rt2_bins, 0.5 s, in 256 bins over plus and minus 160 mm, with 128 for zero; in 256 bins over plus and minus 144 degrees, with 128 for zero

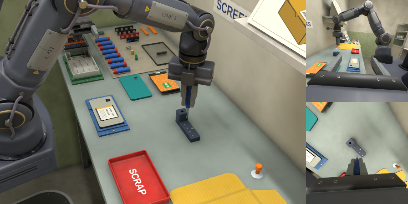R 484 -342 117, 0 0 -100, 64 -77 0, 12. L 371 100 163, -21 -98 0, -98 21 0, 94. Base. Camera -14 -908 640, 46 68 -58, 83 -55 1

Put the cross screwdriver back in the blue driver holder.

0 143 161 127 128 128 91 254 128 128 128 128 128 128 38 128 128 128
